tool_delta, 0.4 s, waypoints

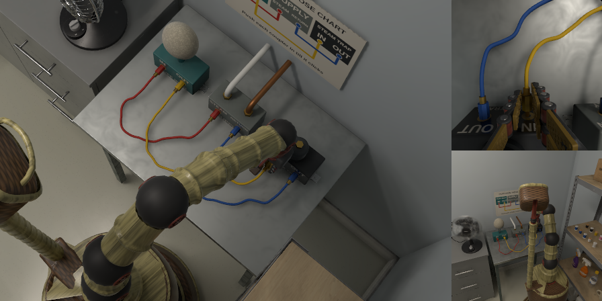R 206 1807 506, -1 100 -1, -77 0 63, 17. Camera 2681, 4 96 29, 100 -5 0

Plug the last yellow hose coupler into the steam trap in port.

R494500502500499500484
